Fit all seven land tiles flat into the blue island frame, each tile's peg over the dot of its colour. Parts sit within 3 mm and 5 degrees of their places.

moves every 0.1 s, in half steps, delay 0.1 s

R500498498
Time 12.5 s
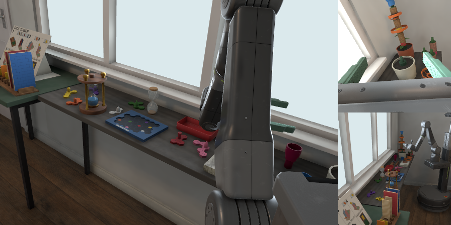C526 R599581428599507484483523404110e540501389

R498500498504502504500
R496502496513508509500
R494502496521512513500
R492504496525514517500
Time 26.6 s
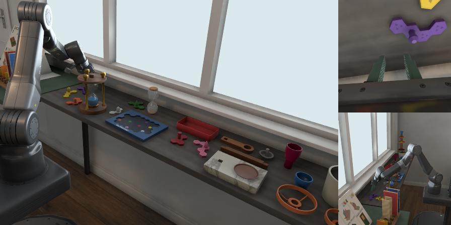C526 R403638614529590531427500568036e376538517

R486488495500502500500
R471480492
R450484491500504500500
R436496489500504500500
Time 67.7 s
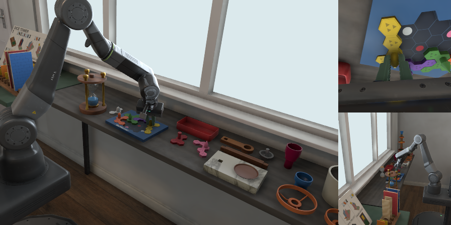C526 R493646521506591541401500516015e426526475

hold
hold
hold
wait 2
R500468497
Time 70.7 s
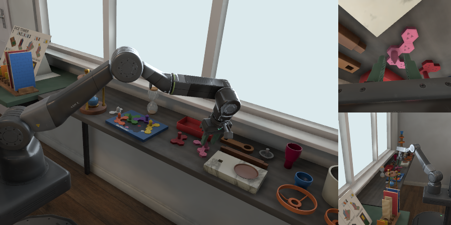C526 R553644484488594532406500465036e470562464

R495514506
hold
hold
hold
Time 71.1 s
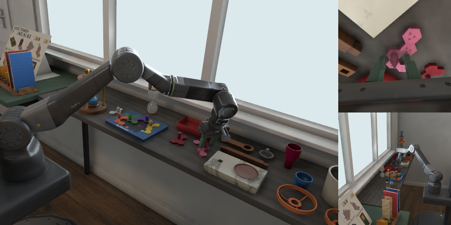C526 R552648486488594532406500465036e471562465

hold
R497498500500500500464
hold
hold
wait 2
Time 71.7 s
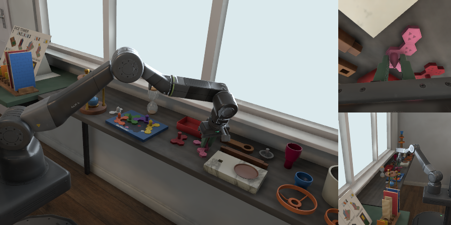C526 R552648486488594532406500465015e471562465

hold
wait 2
R497468500
R494436502500504500500
R478424507502516499500
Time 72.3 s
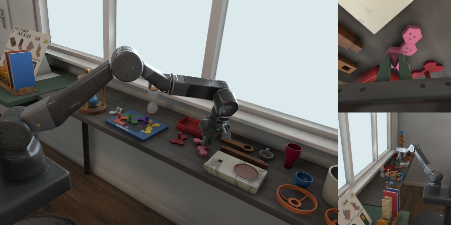C526 R552645486488594532406500465014e470561465

R463432514500528500500
R455450517500536500500
R453472518500538500500
R453486518500536500500
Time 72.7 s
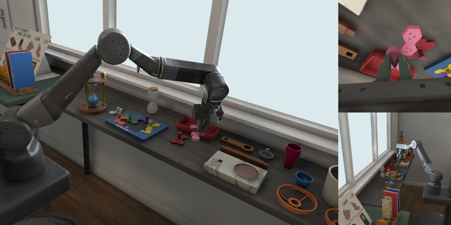C526 R544631489496594534401500488014e459548465

R455492517500536500500
R454494515500536500500
R452496517500538500500
R452498517500538500500
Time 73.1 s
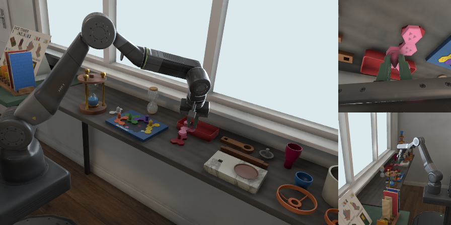C526 R534630493506594534401500516014e448537466

R452498517500536500500
R454498515500536500500
R454498515500536500500
R454498515500536500500
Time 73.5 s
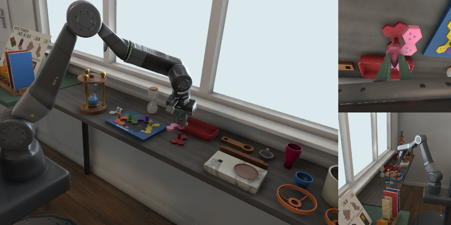C526 R524630497515594531410500544014e436529467

R454496515500538500500
R451498515500538503500
R451498515500538500500
R454498515500536500500
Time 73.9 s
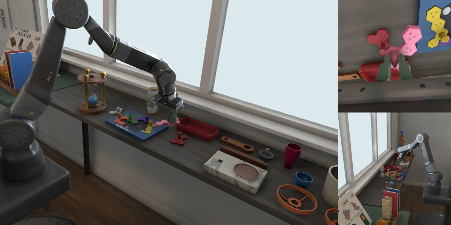C526 R514630500523594525427500568014e426524468

R453498514500536500500
R453498514500538500500
R451496515500538500500
R451498515500538500500
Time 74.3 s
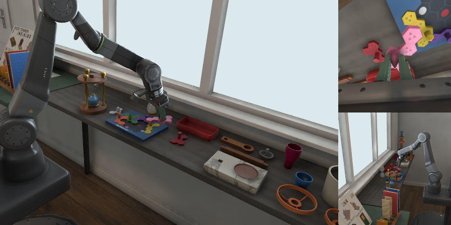C526 R504630504529594518449500586014e417520469

R453500514500538500500
R453500514501538502500
R453498514501538502500
R450498513500538500500
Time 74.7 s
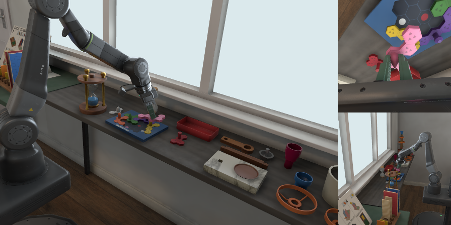C526 R494629507533594508476500597014e409518470

R451500515500538500500
R453500514502538499500
R451500512500538500500
R450500513501538502500
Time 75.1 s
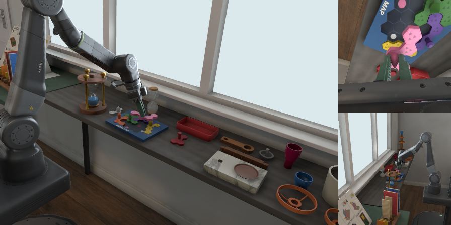C526 R483630510535594498504500600014e404517471

R451502515501538502500
R451504512500536500500
R451506512500536500500
R459512512501532502500
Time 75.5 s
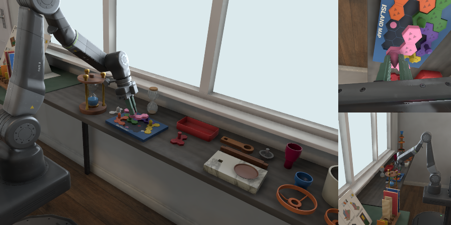C526 R473630513533594490529500596014e400517473

R467516510501524502500
R481512505500514500500
hold
hold
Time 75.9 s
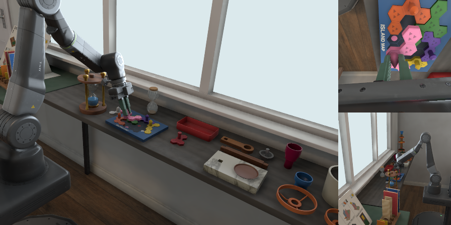C526 R466633515530594484547500588014e399518476

hold
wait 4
R502516499
R502532499
R500536500
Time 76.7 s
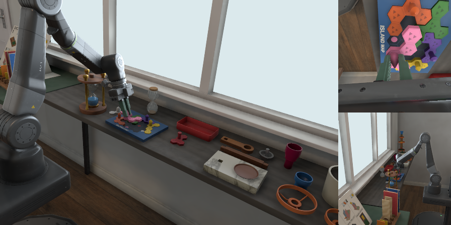C526 R467636515530594484547500588014e400518477

R499534498
R499526498
R499518498
R500512500
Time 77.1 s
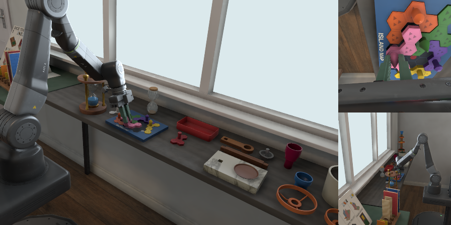C526 R467642515530594484547500588014e403520482

R499510498
R497510500
R497510500
R499506498
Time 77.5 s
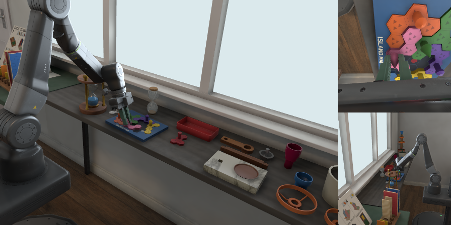C526 R467645515530594484547500589014e404521483

hold
R499500498
hold
R499500498500500500522
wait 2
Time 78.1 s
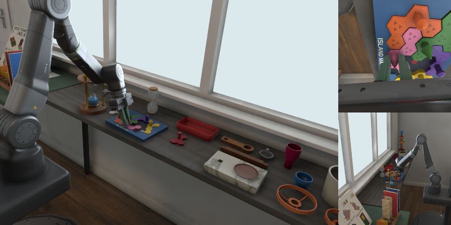C526 R466646515530594484547500589014e405521484

hold
hold
hold
R500472500
R506446498500502500500
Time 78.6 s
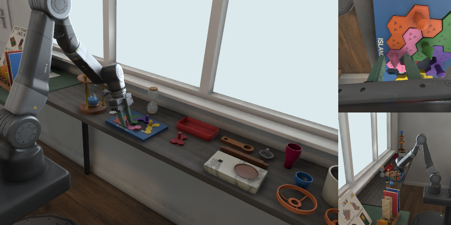C526 R466646515530594484547500589036e405521484

R534442492499508498500
R565450486499512498500
R585468483499516498500
R594484481498520497500
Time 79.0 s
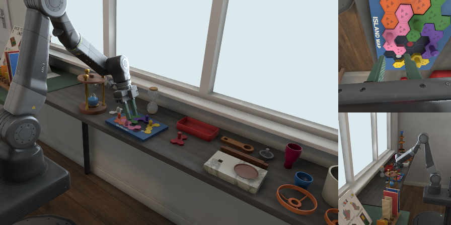C526 R474634514530594482551500586036e404519479

R595496480498520497500
R595498480498518497500
R595500480498518497500
R595502480496520495500
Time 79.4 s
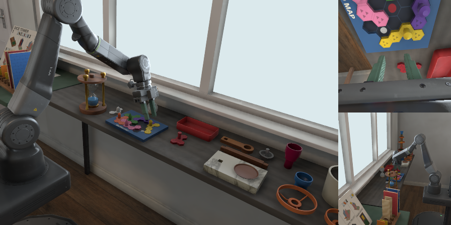C526 R495632509528593477563500577036e417524483

R594508478498520494500
R589514475499518496500
R569522475498514497500
R547526479499510498500
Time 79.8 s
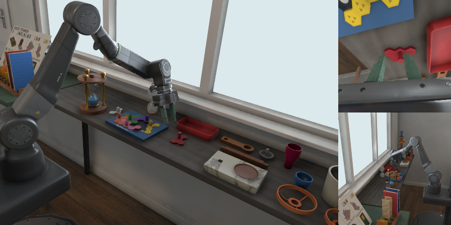C526 R516635504526592471574500567036e431533486

R521516489
hold
R497498500499500498500
hold
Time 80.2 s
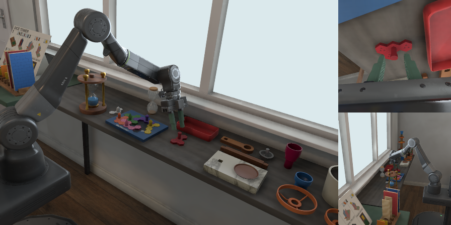C526 R523639502525592469577500564036e437537487

R499502498
R502514493
R506528488
R509532485
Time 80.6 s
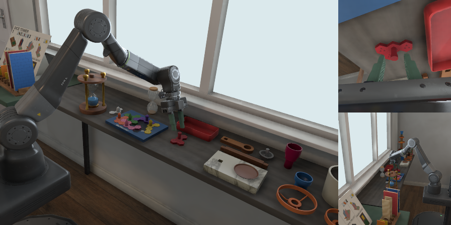C526 R524640501525591469577500563036e438537488

R509528485
R507522490
R502512493
R500504497
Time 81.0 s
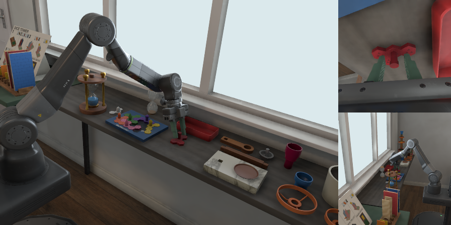C526 R526646498525592469577500563036e442540488

R499500498
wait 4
R497498500
hold
hold
R497498500500500500464
hold
hold
